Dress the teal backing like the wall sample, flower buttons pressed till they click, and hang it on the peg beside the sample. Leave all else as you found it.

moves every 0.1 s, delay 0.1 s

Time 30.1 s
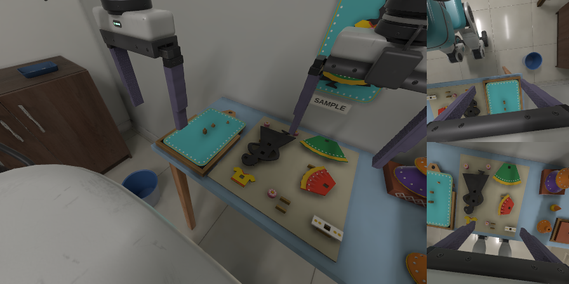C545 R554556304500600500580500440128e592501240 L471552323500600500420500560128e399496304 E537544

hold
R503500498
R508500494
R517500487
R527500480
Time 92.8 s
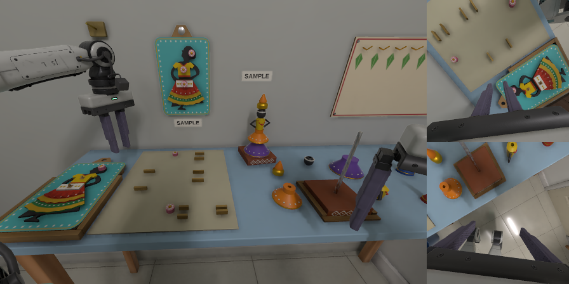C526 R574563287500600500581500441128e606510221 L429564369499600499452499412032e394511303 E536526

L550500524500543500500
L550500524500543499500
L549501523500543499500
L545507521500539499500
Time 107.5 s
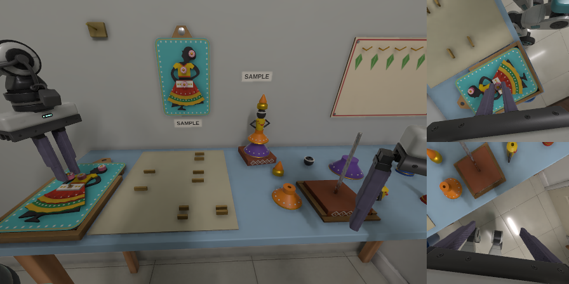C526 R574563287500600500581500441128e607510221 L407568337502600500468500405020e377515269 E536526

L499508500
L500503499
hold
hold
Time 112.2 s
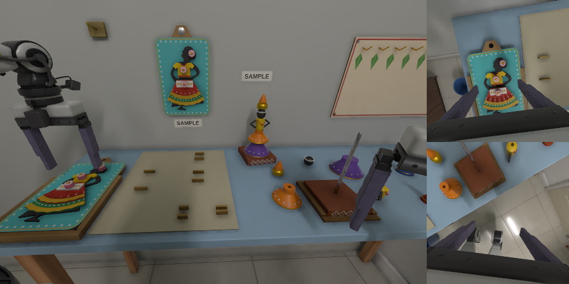C526 R574563287500600500581500441128e606510221 L405566346501600501600499503113e388498273 E536526

L500503500500499500503
hold
hold
hold
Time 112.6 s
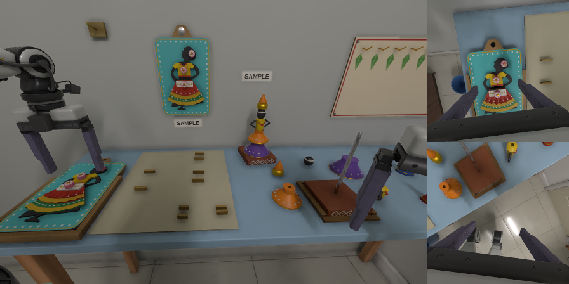C526 R574563287500600500581500441128e606510221 L405569346501600500600499509116e388498273 E536526

hold
L500506500
L500513501
L500520501
L500523500
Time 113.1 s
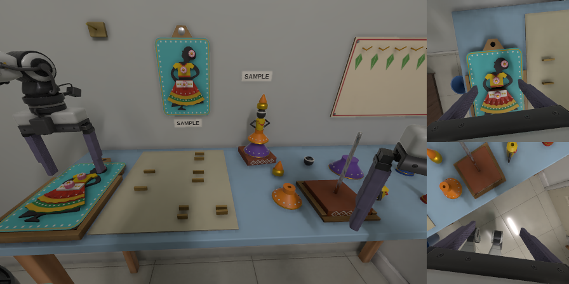C526 R574563287500600500581500441128e606510221 L405572347501600500600499509116e387499273 E536526

L500519500
L500513500
hold
hold
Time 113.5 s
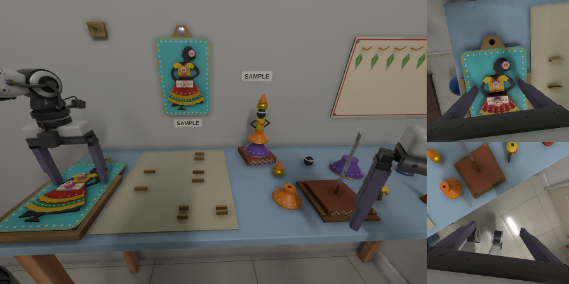C526 R574563287500600500581500441128e606510221 L405580347501600500600499509116e386501274 E536526

hold
L500501500500501500460
L500501500500501500460
L500501500500500500460
hold
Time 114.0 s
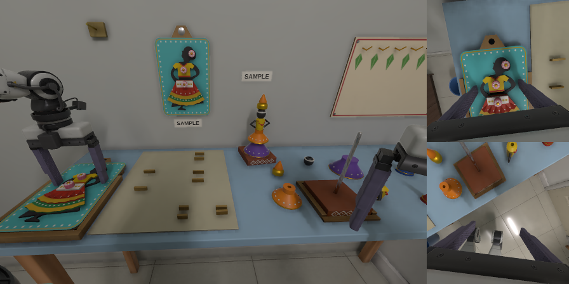C526 R574563287500600500581500441128e606510221 L405580347500600500600500508116e386501275 E536526

hold
L500500500500500500460
L500500500500500500490
L500500500500500500490
L500500500500500500490
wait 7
L500494500
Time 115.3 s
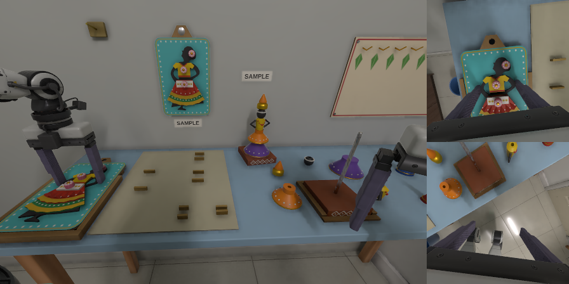C526 R574563287500600500581500441128e606510221 L405580347500600500600500509099e386500275 E536526

L500486501
L500477501502500500500
L500471503504500500500
L501468506509500500500e494503486
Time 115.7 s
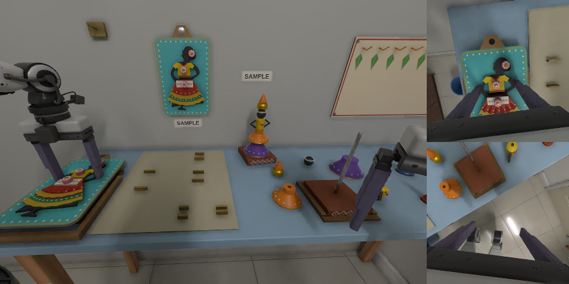C526 R574563287500600500581500441128e607510221 L405575347500600501600500509099e387499273 E536526

L502469511513500500500e486515483
L502471512516500500500e486518482
L501473514518500501500e487518482
L502473514519500501500e488518484
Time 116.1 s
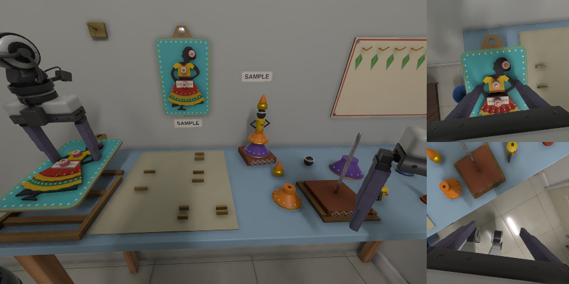C526 R574563287500600500581500441128e607510221 L406561351500598519600498508099e383503266 E536526

L502474514518500500500e489519487
L502474515518500500500e490520490
L502474515518500501500e492516488
L503474515518500501500e494514490
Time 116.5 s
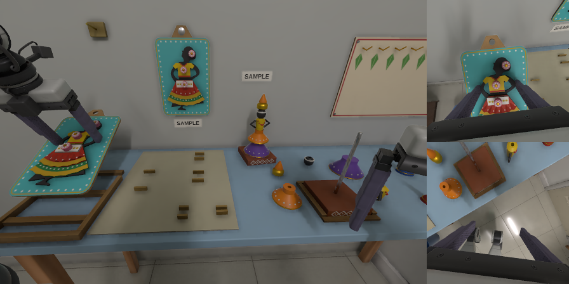C526 R574563287500600500581500441128e607510221 L406550357499589546600497508099e378512260 E536526

L503474515518500501500e492520495
L503474516518500500500e493518496
L503474517519500500500e495514494
L502474516519500501500
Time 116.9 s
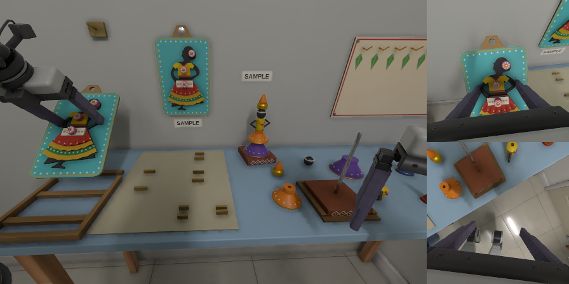C526 R574563287500600500581500441128e607510221 L408538364498573568600496507099e375519257 E536526

L503474516519500501500
L503475517518500501500
L504475517518500501500
L504475517518500500500
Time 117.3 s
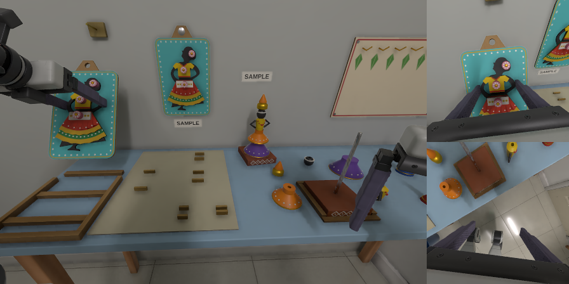C526 R574563287500600500581500441128e607510221 L409527371497551586600495506099e374523255 E536526

L503475517519500500500
L503475517519500501500
L503475517518500501500
L504476516517500501500
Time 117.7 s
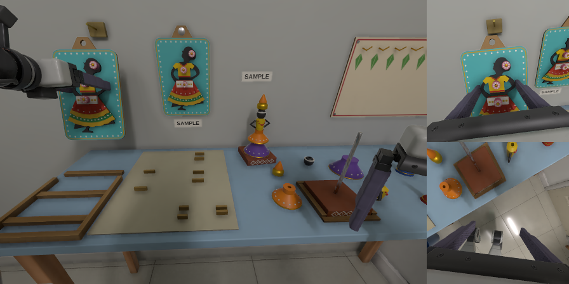C526 R574563287500600500581500441128e607510221 L410518378497529596600494505099e372528256 E536526

L504479514516500501500
L503484510512500501500
L501490506507500500500
L500495502504500500500
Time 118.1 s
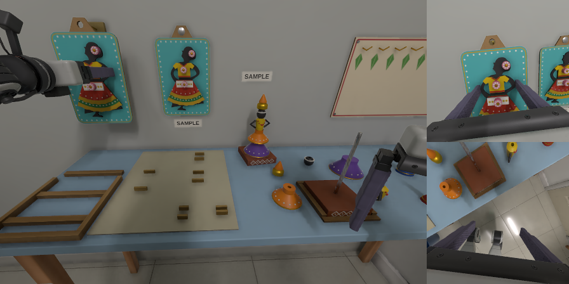C526 R574563287500600500581500441128e607510221 L412508385497503600600495503099e372533262 E536526

hold
hold
hold
L500499505
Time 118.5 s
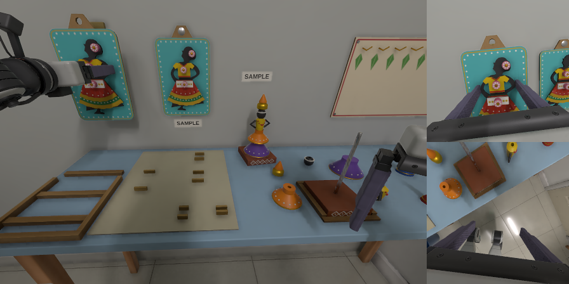C526 R574563287500600500581500441128e607510221 L412507385497500600600494503099e371534262 E536526

L499500510
L500501513
L500501514500499500500
L500501515
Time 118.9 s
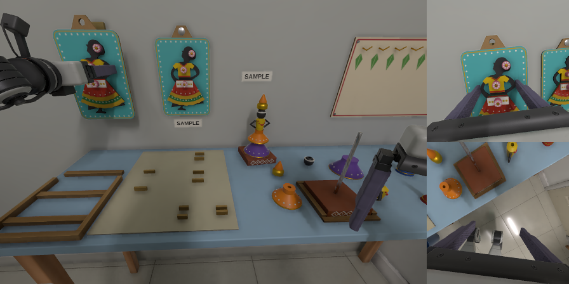C526 R574563287500600500581500441128e607510221 L412507388497500600600495503099e372534265 E536526

L499502515
L499502515
L499502515
L500502514
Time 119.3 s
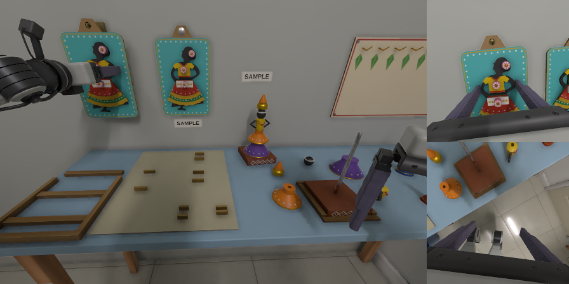C526 R574563287500600500581500441128e607510221 L411508396496500600600495504099e372534272 E536526

L500503513
L500504509
L500504505
hold
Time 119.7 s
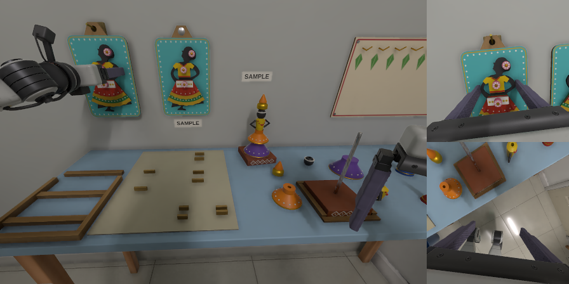C526 R574563287500600500581500441128e607510221 L411509401496500600600495504099e373535276 E536526

L500501500
hold
hold
L500499500500500500518
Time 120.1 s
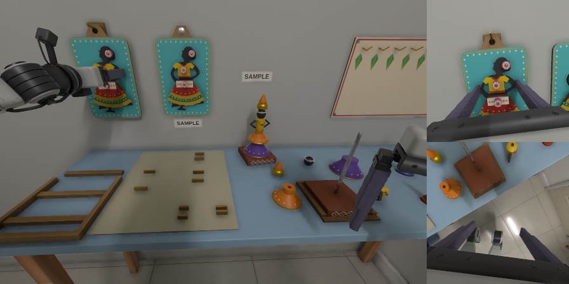C526 R574563287500600500581500441128e607510221 L411510402496500600600495504099e373535276 E536526

hold
L500500500
hold
hold
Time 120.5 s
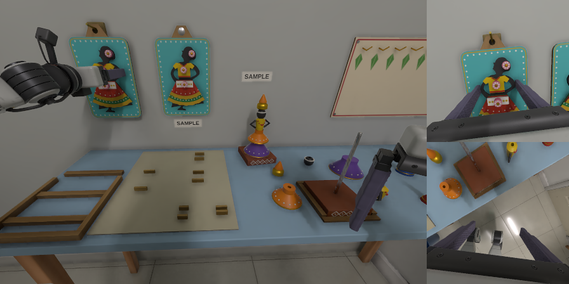C526 R574563287500600500581500441128e607510221 L411510402496500600600495504104e373535276 E536526

hold
L500500499
L500500493
L500500486
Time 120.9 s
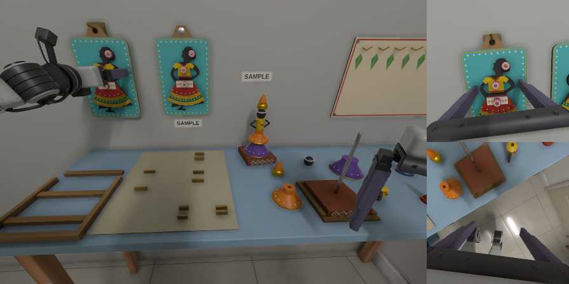C526 R574563287500600500581500441128e607510221 L411510401496500600600495504117e373535276 E536526

L501500477
L502500468500500500505
L502500459
L502500454500500500510
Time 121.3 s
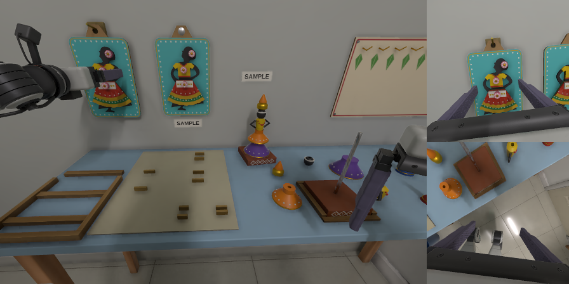C526 R574563287500600500581500441128e607510221 L412510389496500600600495504117e372535268 E536526

L502500453
L502500457e501512464
L502500468e500521480
L501500480e500519492
